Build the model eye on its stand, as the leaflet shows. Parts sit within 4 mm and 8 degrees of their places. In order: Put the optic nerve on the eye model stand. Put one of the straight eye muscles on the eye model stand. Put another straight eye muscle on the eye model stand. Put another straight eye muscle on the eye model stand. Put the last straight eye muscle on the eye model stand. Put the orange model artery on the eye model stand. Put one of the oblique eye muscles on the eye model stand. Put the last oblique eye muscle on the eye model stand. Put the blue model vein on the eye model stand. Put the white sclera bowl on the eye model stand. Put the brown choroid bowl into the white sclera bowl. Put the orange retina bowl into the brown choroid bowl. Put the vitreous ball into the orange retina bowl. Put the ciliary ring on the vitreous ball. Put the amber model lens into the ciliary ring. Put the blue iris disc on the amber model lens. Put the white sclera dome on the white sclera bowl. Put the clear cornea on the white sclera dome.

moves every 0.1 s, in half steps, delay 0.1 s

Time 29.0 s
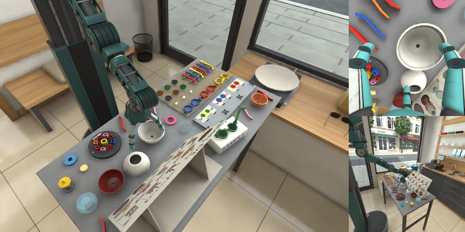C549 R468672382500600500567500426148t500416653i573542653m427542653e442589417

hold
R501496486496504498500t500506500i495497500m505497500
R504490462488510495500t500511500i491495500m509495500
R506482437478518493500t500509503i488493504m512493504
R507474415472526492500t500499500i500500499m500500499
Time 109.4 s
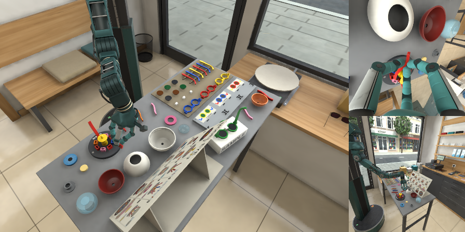C549 R448670367467589469409461483005t500486652i508505650m492505650e431617444

R513518523500570469500i500495499m501494498
R516518522502570470500i500495499m501494498
R518518522505568468500i500494499m501494498
R520518521505568466500i500494499m501494498
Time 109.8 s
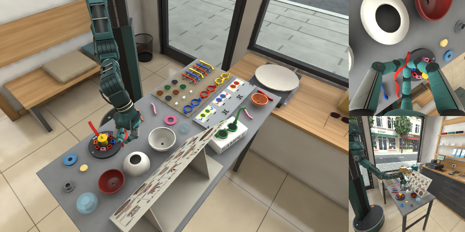C549 R452674372476596484405480526005t500486652i508505650m492505650e430622448

R520518521507566467500i500494499m501494498
R519516518509558469500i500494499m501494499
R515520514510548472500i500494499m501494499
R510526508507536479500i500494498m501494498
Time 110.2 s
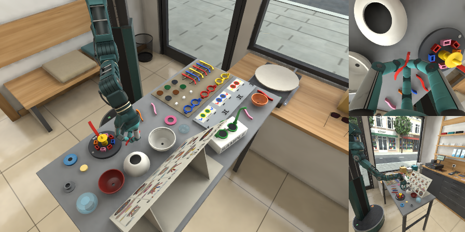C549 R456678376494600497423497563005t500486652i508505651m492505651e427626452

R507528506505522487500i500494498m501494498
R503518503501510494500i500494499m501494498
Ri500495499m501494498
Ri500494499m501494498
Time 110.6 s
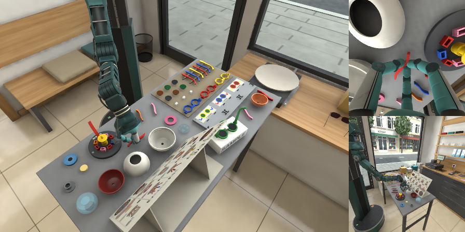C549 R457682377501600500430501571005t500486652i508505650m492505651e427627453

Ri500494498m501494498
R500502502i500494498m501494498
R500510502i500494499m501494498
R500518500i500495499m501494498
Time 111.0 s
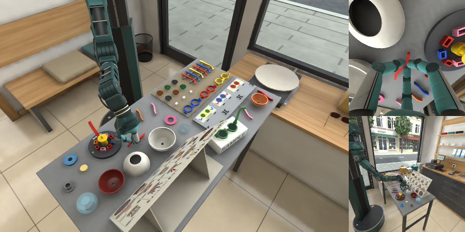C549 R457683377500600500430501571005t500486652i508505650m492505650e427627453

R500518500i500495499m501494498
R500512500i500494498m501494498
R500510500i500494499m501494499
Ri500494499m501494499
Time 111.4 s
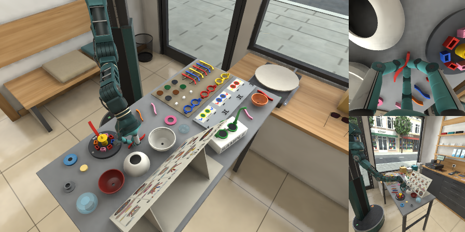C549 R457686377500600500430501571006t500486652i508505650m492505650e427627453

Ri500494499m501494499
R500502500i500494498m501494498
Ri500494498m501494498
Ri500494498m501494498
Rt500507496i500496499m500496499
Rt500502499i500499500m500499500
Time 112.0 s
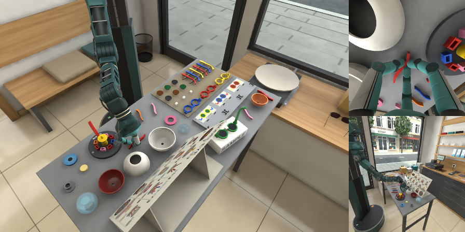C549 R457686377500600499430501571006t500486652i508505650m492505650e427627453

Rt500499500i501500500m499500500
Rt500499500i502501500m499501500
Rt500499500i502501500m498501500
Rt500498499i503502500m497502500
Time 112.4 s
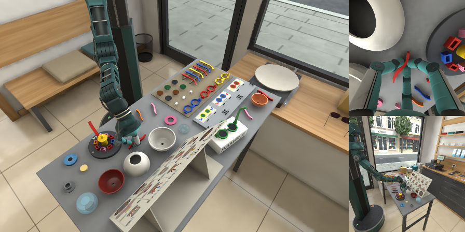C549 R457686377500600499430501571009t500483653i510506651m491505650e427627453

R500500500502500500500
Rt500499500
Ri503502501m497502501
Rm497502502
Ri503502501m497502502
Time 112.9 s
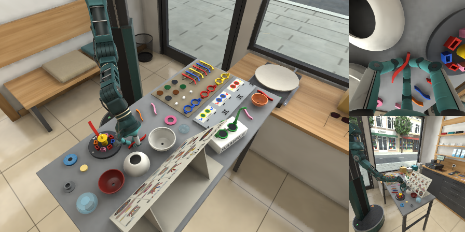C549 R457686377500600500430500571017t500482652i514508651m486508651e427627453

Ri502501501
hold
R500496500i501501501
R500486500t500504498i497498498m504498498
R500474502499496504500t500501500i501500500m500500501
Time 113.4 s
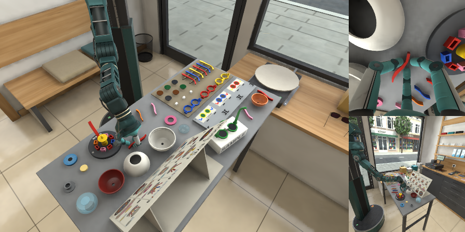C549 R457684377500600500429500571016t500484652i514508651m487508651e427627453

R499466506499482512500t500503499i496498498m504498498
R500464510501466523500t500505498i493496497m507496497
R499470512501450535500t500507497i490494496m510494495
R499478512501440541500t500497501i504502502m497502502
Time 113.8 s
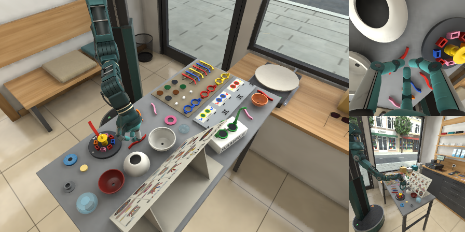C549 R456678379480598497414484548002t500489650i508504649m493504649e430625451

R499484514501436541500t500495502i506503503
R499486512504434540500
R499490512506434540500t500499501
R500490510506434540500
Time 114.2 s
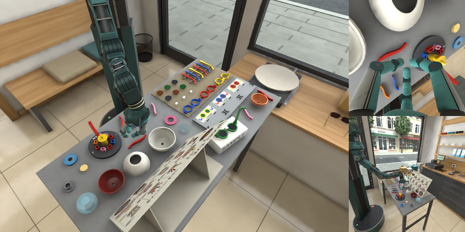C549 R456675381459590486409460508015t500484652i514508652m487508652e436622451

R500492510506434540500
R500496510508436541500
R502498509510436541500
R503496507511436541500
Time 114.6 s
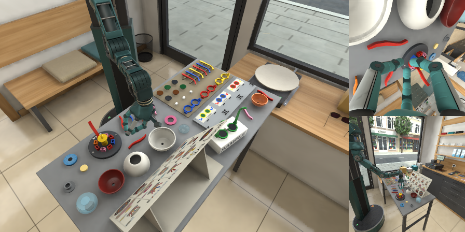C549 R455673382445576466432436465016t500484652i514508652m486508652e442622453

R503496507511436541500
R503498505514436540500
R503498503516436540500
R504496501516436540500
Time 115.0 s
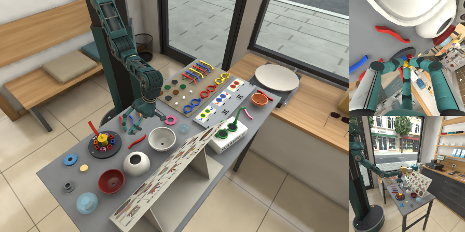C549 R456672383446563444484427434016t500484652i514508652m486508652e446623457

R506496501518436541500
R506496501520438539500
R504496501520438541500
R503498503522438542500
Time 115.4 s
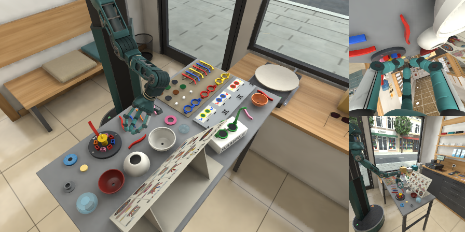C549 R457671383458557429538440429016t500484652i514508652m486508652e447626462

R505502505523440544500
R505504505521442543500
R505506505521442545500
R505506505522442548500
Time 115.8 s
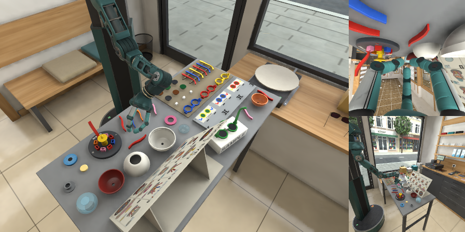C549 R459672383472558423581471449016t500484652i514508652m486508652e446630467

R506506510522444550500
R506508511522444550500
R506508511524444550500
R506508511526446551500
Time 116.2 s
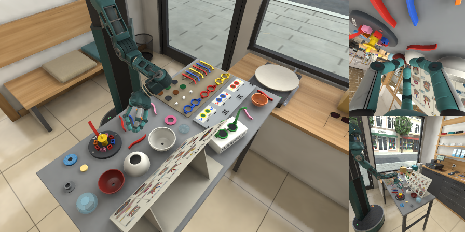C549 R460673386481563424598512485016t500484652i514508652m486508652e443634473

R508506512526450551500
R510506510525450553500
R513506507525452555500
R514508503525454556500
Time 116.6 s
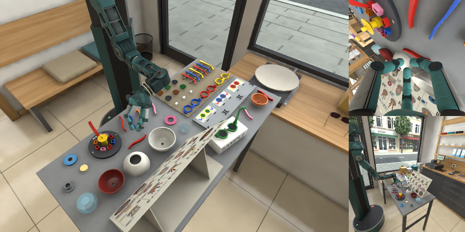C549 R463675388481570431584548525016t500484652i514508652m486508652e441637478

R519506498525456556500
R523508497524458558500
R526508493519464553500
R524512493515470546500
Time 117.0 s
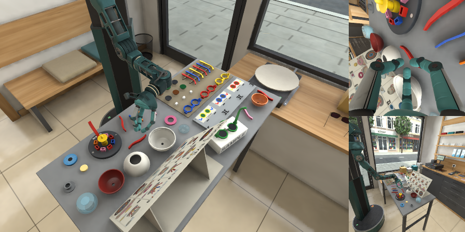C549 R467677387471571436548569555016t500484652i514508652m486508652e443635477

R520518494511476535500
R513522497507484522500
R506514499504492509500
R502504500502498502500
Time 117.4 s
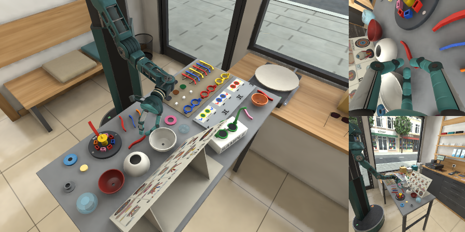C549 R470680386467569436531572562016t500484652i514508652m486508652e446634476

hold
hold
R500508500
R500516500
